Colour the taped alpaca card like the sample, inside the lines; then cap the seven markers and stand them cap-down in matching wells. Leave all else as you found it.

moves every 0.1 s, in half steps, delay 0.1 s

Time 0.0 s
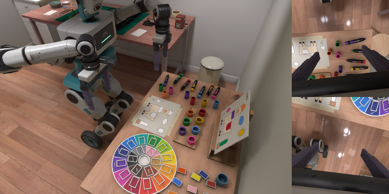C544 R445645397500600500462500408128e371588390 L517641460500600500538500593128e497586531

hold
R500496500 L500496500
R500486500e500486500 L500486500e500486500
R500474500e500472500 L499474499e500472500
R500464500e500462500 L500464500e500462500
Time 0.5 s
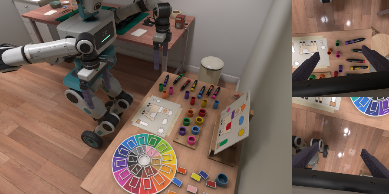C544 R445643397500600500462500408128e371587390 L517638460500600500538500593128e497585531

R500454500e501458501 L500454500e499458499
R500448500e501454501 L500448500e497456497
R500454500e501456501 L500452500e499458499
R500460500e500458500 L500460500e500460500
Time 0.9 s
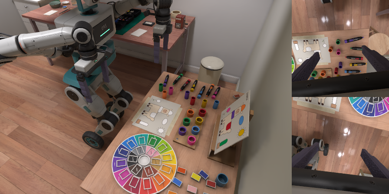C544 R445631397500600500462500408128e371575390 L517627460500600500538500593128e496574531

R500460500e500460500 L500462500e500460500
R500460500e500460500 L500460500e500460500
R500460500e500460500 L500458500e500458500
R500460500e500460500 L500460500e500458500
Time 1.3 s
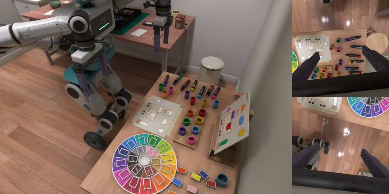C544 R445623397500600500462500408128e371568390 L517619460500600500538500593128e496567531

R500462500e500460500 L500462500e501460501
R500460500e500460500 L500462500e501460501
R500458500e500460500 L500458500e500460500
R500460500e500460500 L500458500e500460500
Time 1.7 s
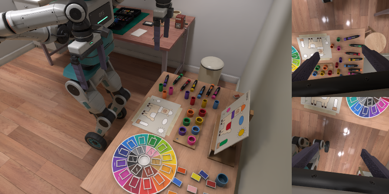C544 R445614397500600500462500408128e371559390 L517610460500600500538500593128e496558531

R500462500e500460500 L500462500e500460500
R500468500e499464499 L500470500e503462503
R500478500e500472497 L500478500e504470504
hold
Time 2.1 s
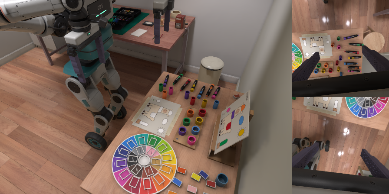C544 R445606397500600500462500408128e371549390 L517602460500600500538500593128e497548531

hold
hold
hold
hold
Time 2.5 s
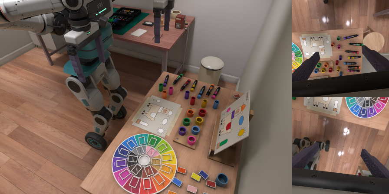C544 R445606397500600500462500408128e371549390 L517602460500600500538500593128e497547531

B500500499
B500500492
B500500478
R497500500 B500500463
L497498497 B500500450
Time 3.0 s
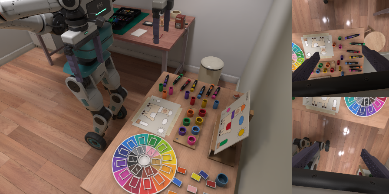C544 R442606396500600500459500409128e367549391 L516602457500600500541500591128e497547528

B500500440
R499500499 L499500499 B500500433
B500500431
B500500433
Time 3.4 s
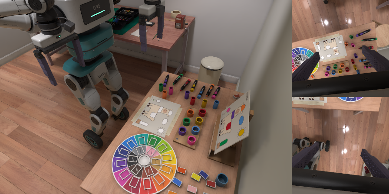C544 R419606391500600500444500417128e345550399 L503602438500600500556500583128e497547511

B500500438
B500500447
B500500459
B500500474
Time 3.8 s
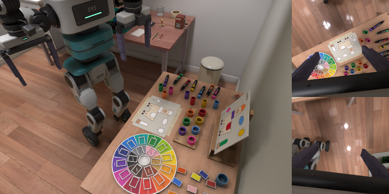C544 R395606390500600500429500430128e323550412 L486602420500600500571500571128e494548493

B501500489
R504498502 L504500502 B507500496
L504500502 B519500495
R503502497 B534500490
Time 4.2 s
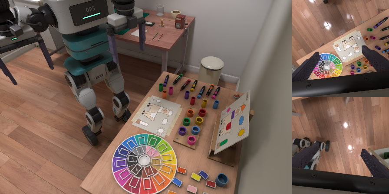C544 R389606391500600500425500433128e319549416 L481601416500600500574500567128e494547488

B546499486
B554499483
B558499481
B558499481
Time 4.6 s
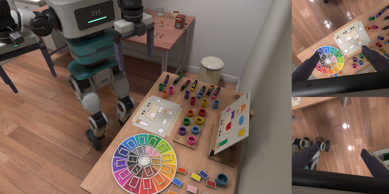C544 R396606377500600500423500436128e327549405 L490602398500600500577500564128e505547471

B553499483
B543500486
B531500490
B517500495
